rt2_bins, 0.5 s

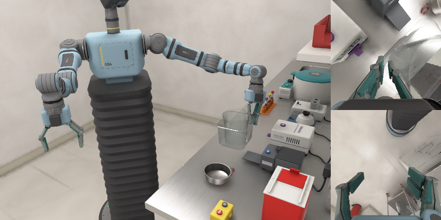R 555 -204 219, 0 0 -100, -9 100 0, 104. L 344 602 106, 21 -14 -97, 1 -99 15, 11. Camera 1411 37 708, -90 13 -42, 16 99 -5

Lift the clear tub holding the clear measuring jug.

0 132 145 134 131 125 227 195 143 82 155 108 132 114 255
